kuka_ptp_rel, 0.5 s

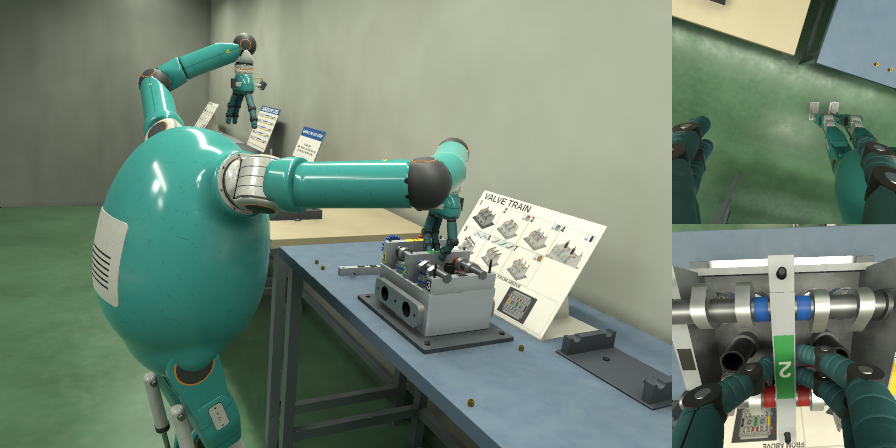R joints 78 83 -59 102 99 -94 -39, 439 -352 1029, -1 1 -100, 22 98 1, 13, tips 0 -14 145, 12 16 146, -12 15 146. L joints 146 99 -107 95 -62 115 -65, 337 430 1255, 0 0 -100, 0 -100 0, 126, tips 0 75 145, 12 -74 147, -12 -74 147. Torso joints 484. Base. Camera -558 -1203 1400, 61 76 -24, 79 -61 7

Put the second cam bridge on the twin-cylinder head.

R: PTP_REL {A1 1.63, A2 -0.02, A3 1.01, A4 -0.52, A5 1.06, A6 -2.28, A7 -1.61}
R: GRIP(19.9)
R: SET_thumb({thumb_x 0.0, thumb_y -15.5, thumb_z 5.4})
R: SET_index({index_x 0.0, index_y 12.7, index_z 3.2})
R: SET_middle({middle_x 0.0, middle_y 15.2, middle_z 4.6})
L: PTP_REL {A1 0.02, A2 0.07, A3 0.01, A4 0.03, A5 -0.01, A6 0.03, A7 -0.01}
